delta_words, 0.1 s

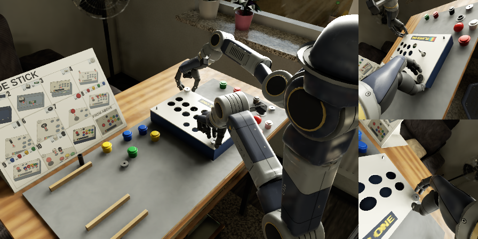R 44 634 1005, 0 100 1, -93 0 38, 32, tips 15 23 124, 24 70 125, 6 70 125, -10 40 63, -21 39 57. L 122 634 704, 0 100 -1, 24 -1 -97, 32, tips 15 -23 124, 24 -70 125, 6 -70 125, -10 -40 64, -21 -39 57. Base. Camera 715, 1 62 78, 100 -2 0

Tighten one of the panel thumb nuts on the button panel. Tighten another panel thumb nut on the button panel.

R left 1 down 2 near 1 tipnear 1 ccw 23 close 12t500509500i500495500m500496500r500500503l500500502 L down 1 away 1 ccw 23 close 10t500494500i499505500m500504500r500500503l500500502 B500500500
